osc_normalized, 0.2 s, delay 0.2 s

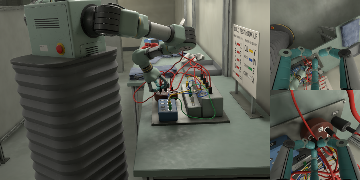R 510 -125 98, 53 -12 -84, 82 -18 54, 10, tips 0 -9 129, 13 7 133, -14 5 134. L 473 293 411, 26 4 -97, 74 64 22, 22, tips 0 19 133, 16 -9 133, -17 -10 133. Base. Camera -751 -934 561, 75 59 -29, 60 -80 -8

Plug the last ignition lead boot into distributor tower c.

[-0.013, 0.003, -0.007, 0.031, 0.160, 0.001, 0.99, 0.000, 0.000, 0.000, 0.000, 0.000, 0.000, 0.000, 0.000, 0.000, 0.000, 0.000, 0.000, 0.000, 0.000, 0.000, 0.68, 0.000, 0.000, 0.000, 0.000, 0.000, 0.000, 0.000, 0.000, 0.000, 0.000, 0.000, 0.000]
